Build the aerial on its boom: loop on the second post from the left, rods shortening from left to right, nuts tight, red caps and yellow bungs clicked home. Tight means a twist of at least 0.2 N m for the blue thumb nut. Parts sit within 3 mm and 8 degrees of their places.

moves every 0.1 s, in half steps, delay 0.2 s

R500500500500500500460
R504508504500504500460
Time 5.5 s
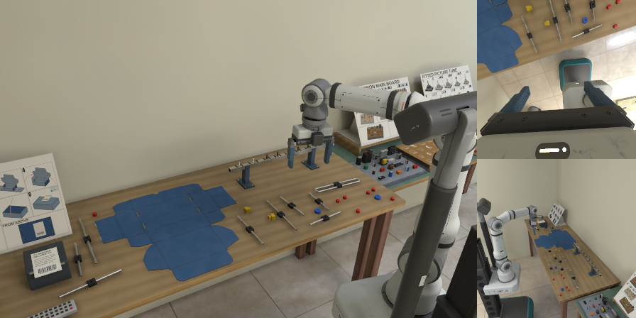C530 R557657530500600500596500526110e633602476

R512520512500512500460
R521536526500522500460
R530552535500530500460
R535562542500536500460
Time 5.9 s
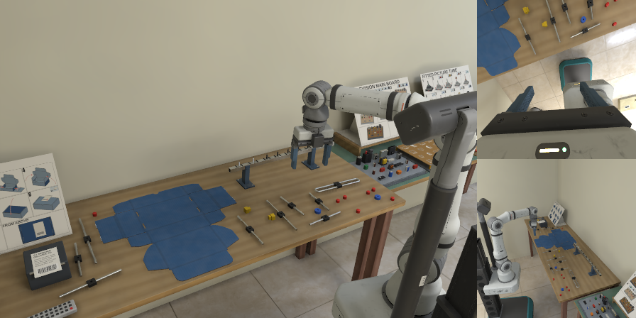C530 R558660531500600500598500521089e633602476

R539566544500538500464
R538568545500538500500
R538568545500538500500
R538566545502540501500
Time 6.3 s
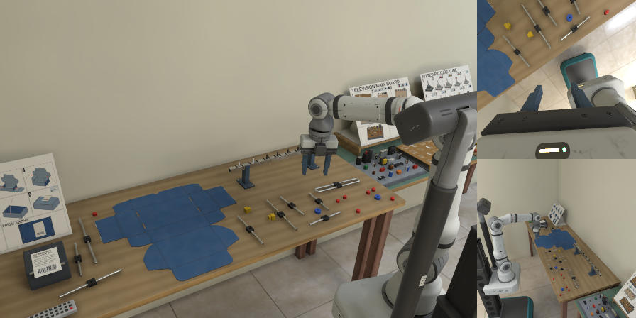C530 R566673540500600500600500496053e633602477

R538566545503540499500
R538566545501538498500
R538568545500538500500
R539568544500538500500
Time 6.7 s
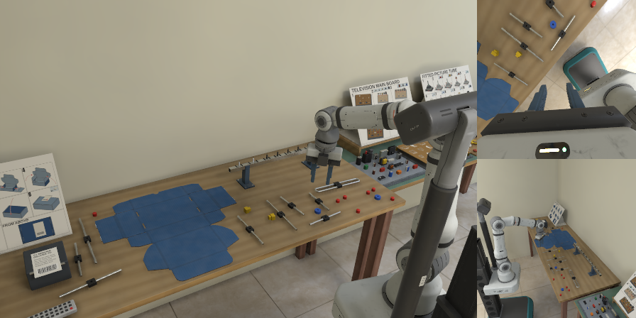C530 R573687549500600500595500468039e631602480

R539566544502538501500
R538566545501538498500
R538568545501540498500
R538568545500540500500
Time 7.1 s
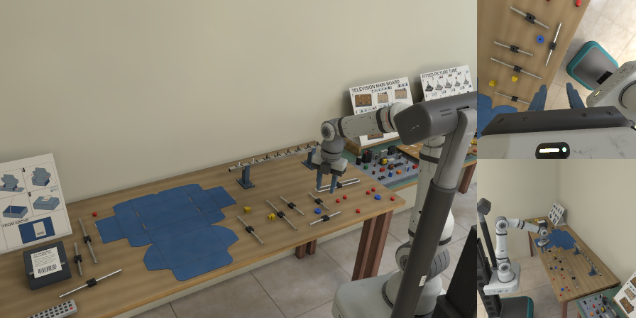C530 R581701558500600500583500444039e627603486

R538566545502538501500
R537568543502536501500
R534570539501536498500
R527566531501528498500
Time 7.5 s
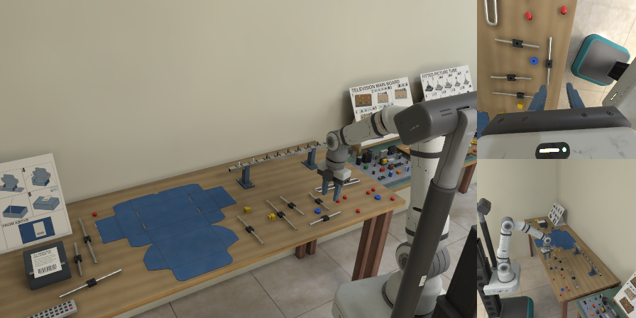C530 R589715568500600500565500424039e624605497

R517558520500516500500
R507542508
R502526501
R500514500503500499500
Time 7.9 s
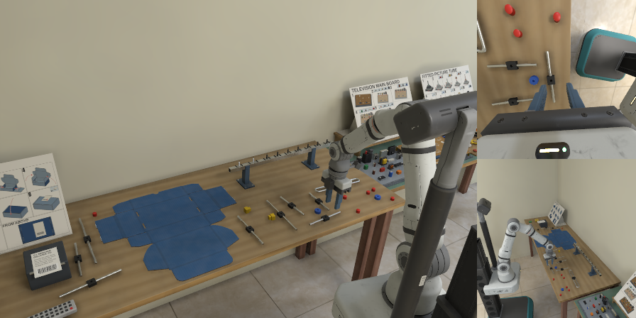C530 R594728573500600499551499414039e621609508

hold
R500502500
hold
hold
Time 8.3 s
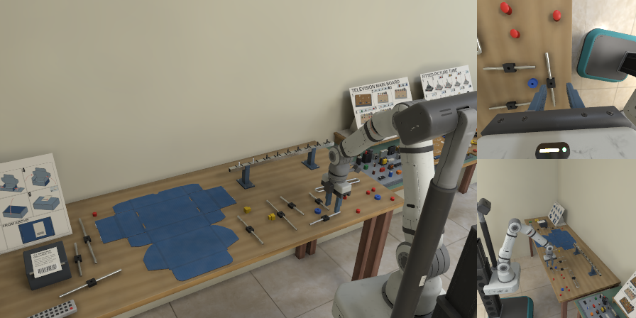C530 R594731574500600500551500414039e620610510

R492514503
R485530508500498500500
R479546512
R479552510500496500500
R487548505
R495538502
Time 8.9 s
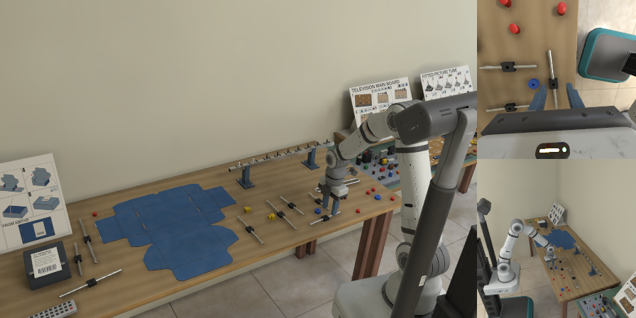C530 R591736575500600500551500414039e617612514

R500520500
hold
hold
R500500500500500500471
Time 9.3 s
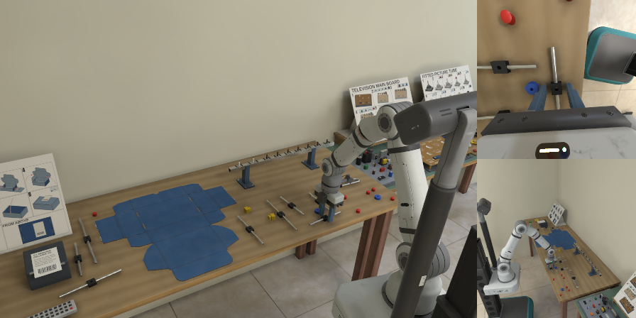C530 R589744576500600500553500415039e614615520

R500500500
hold
hold
hold
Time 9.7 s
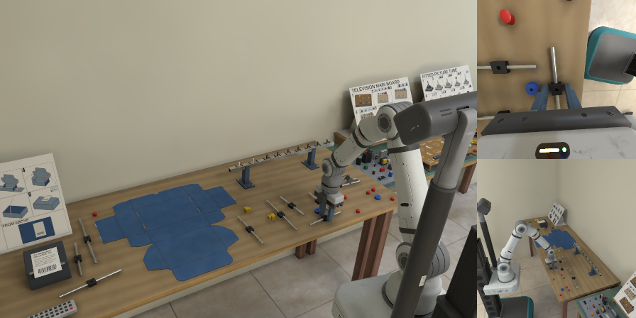C530 R589745576500600500552500415028e614615520

hold
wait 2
R502478501
R507454504
R528434511
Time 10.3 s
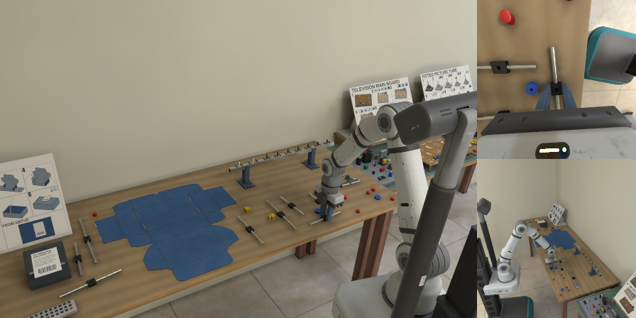C530 R589744576500600500552500415021e614615520

R551430523
R579442534
R595462542
R603476544
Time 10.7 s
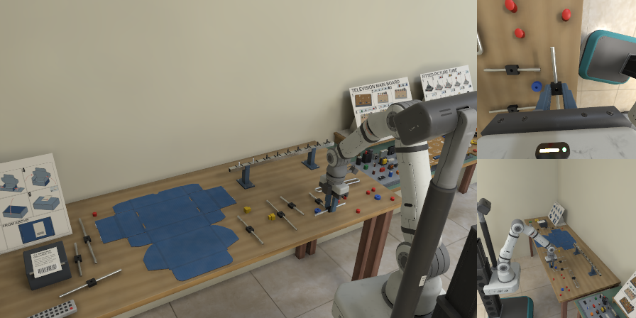C530 R595733578500600500553500415021e620611514

R602478546
R603476544
R605476545500500500500
R605478545
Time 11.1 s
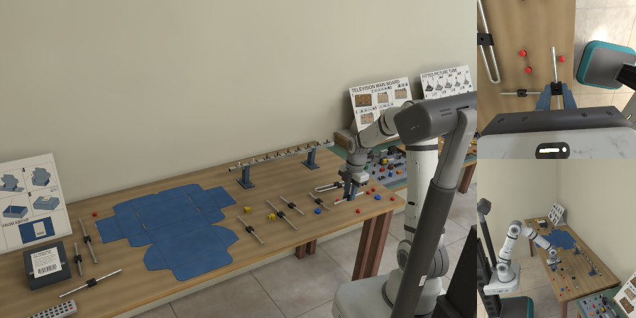C530 R615726587500600500552500415021e628610514

R605478545
R604478547
R605478545
R605478545
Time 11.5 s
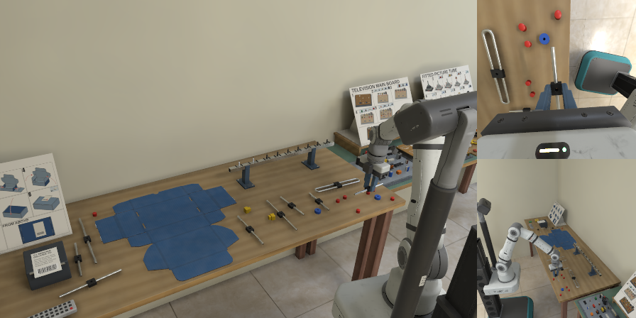C530 R636721596499600500552500415021e636612518

R605478545
R605478545
R604478547
R602478546
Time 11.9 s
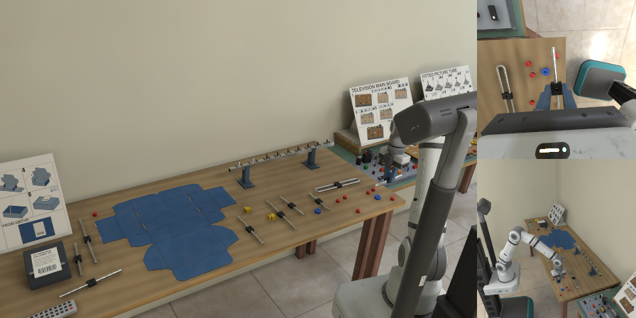C530 R658717605499600499552500415021e644615524

R602478546
R605478545
R605478545
R605478545
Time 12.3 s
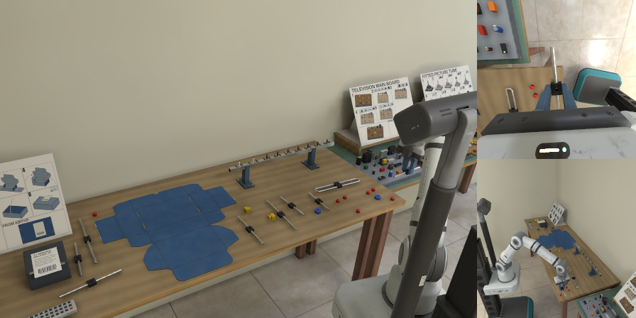C530 R679712614499600499552500415021e653621531

R603478544
R600478545
R593480541
R574484532
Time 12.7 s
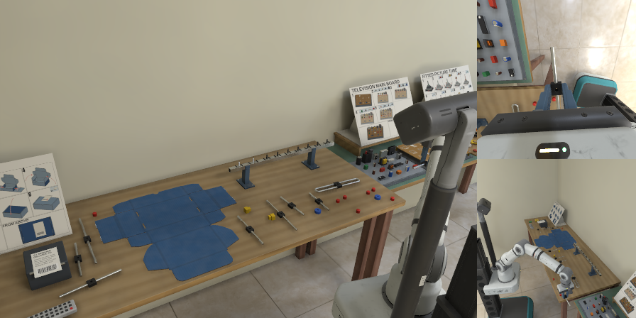C530 R701707623499600499552500415021e664632540

R552490521
R525494512
R509498504
hold
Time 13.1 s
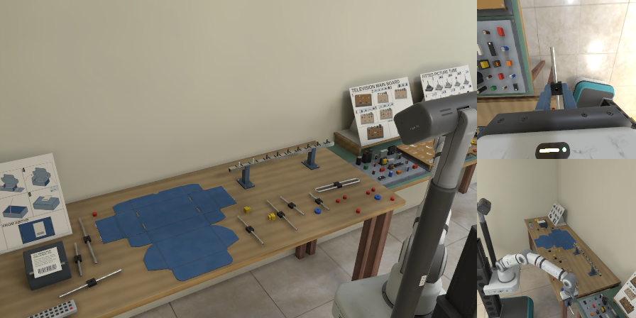C530 R716704629499600499552500415021e673645548

hold
B500500501
B500500507
B500500520
R497500501 B500500539
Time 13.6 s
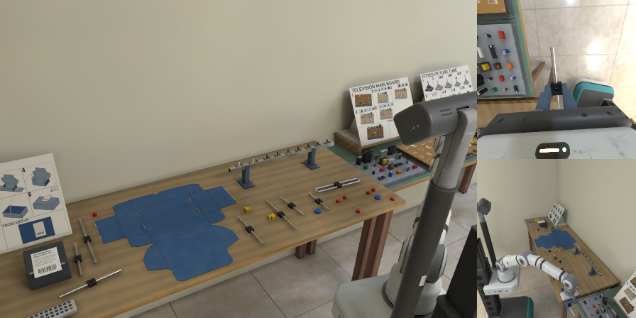C530 R718704630500600500552500415021e674646548

B500500557
R497500501 B500501573
R497500501 B500502586
R494500501500498500500 B500503598
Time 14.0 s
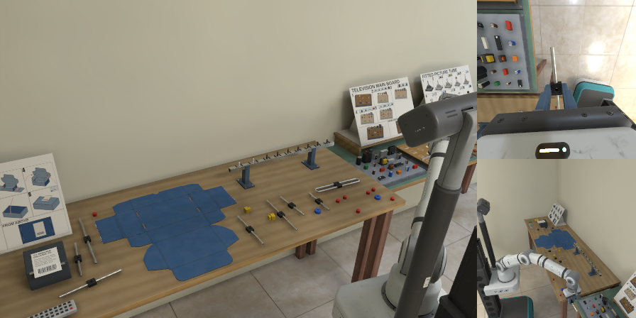C530 R707704635500600500557500418021e669646550

B499504606
B499506608
B500508606
B501511597
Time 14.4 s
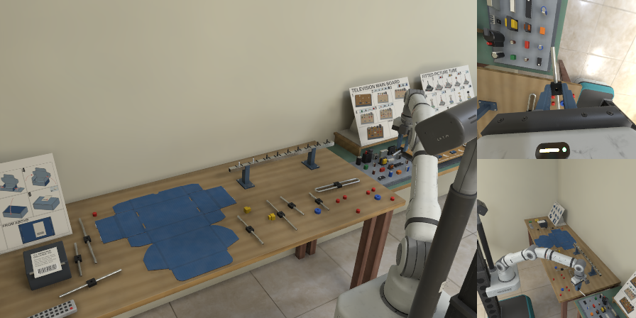C530 R675704645500600499572500430021e653646555

B500512586
B500514571
B501517552
R503500500 B501518537
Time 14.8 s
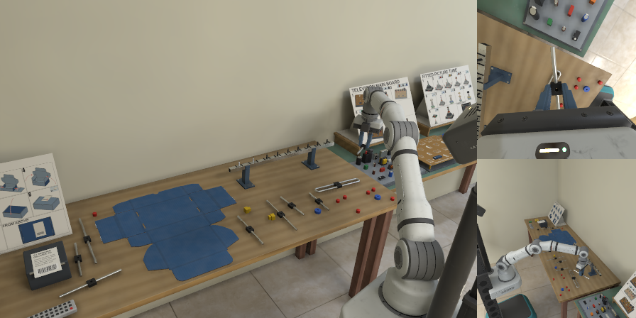C530 R637704650500600499585500447021e634646557

B504519522
R504500499 B512520513
B523520507
R497500502 B534519495
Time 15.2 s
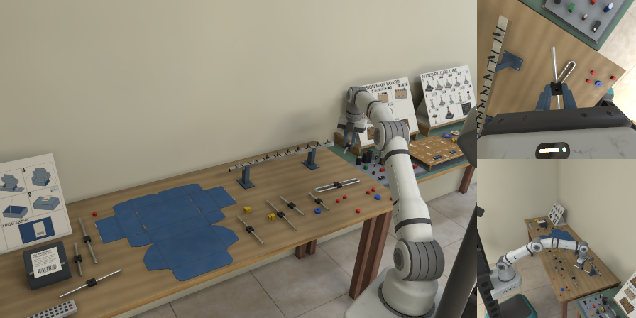C530 R623704650500600499589500454021e627646557

R504502502500502500500 B542518486
B547517483
B550517483
B552516482
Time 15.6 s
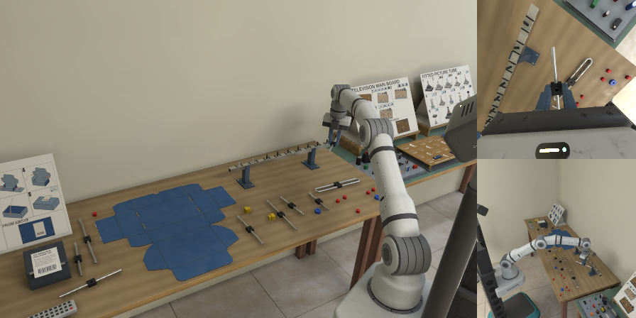C530 R607704656500600500591500458021e615646563

B551515482
B548515481
R500498500 B543514481
B536514481
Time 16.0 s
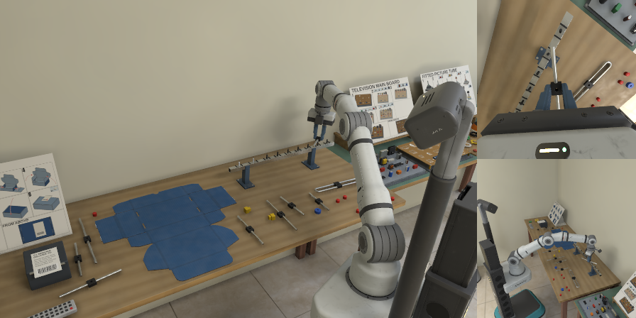C530 R592704668500600500591500458021e601646576

B527514481
R503498498 B517514481
hold
hold
